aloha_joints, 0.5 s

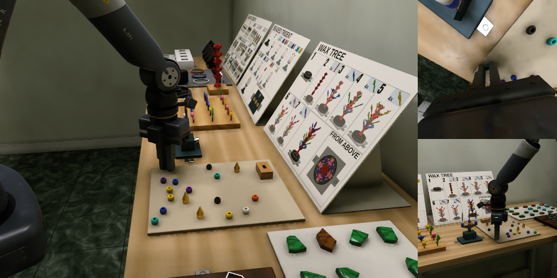R joints 0 42 100 0 37 -23, 465 0 21, 0 0 -100, 40 -92 0, 12. Torso joints 546. Base. Camera 102 -608 420, 57 70 -43, 77 -63 -1
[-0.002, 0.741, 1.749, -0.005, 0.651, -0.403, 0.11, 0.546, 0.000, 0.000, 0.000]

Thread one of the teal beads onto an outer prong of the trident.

[-0.028, 0.651, 1.682, -0.004, 0.807, -0.377, 0.00, 0.546, 0.000, 0.000, 0.000]
